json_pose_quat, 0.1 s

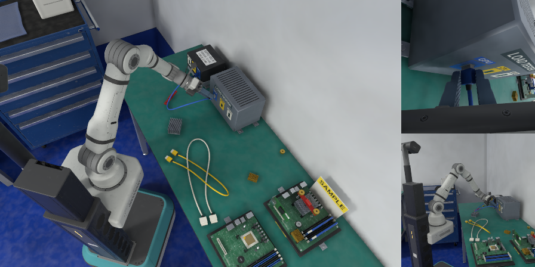R 529 -341 75, -4 -88 -46, -41 -41 81, 21. Base. Camera -368 -507 1142, 53 12 -84, 25 -97 2
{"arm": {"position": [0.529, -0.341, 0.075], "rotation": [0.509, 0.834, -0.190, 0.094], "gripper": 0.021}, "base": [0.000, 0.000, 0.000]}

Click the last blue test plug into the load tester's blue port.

{"arm": {"position": [0.531, -0.344, 0.075], "rotation": [0.508, 0.834, -0.189, 0.100], "gripper": 0.000}}
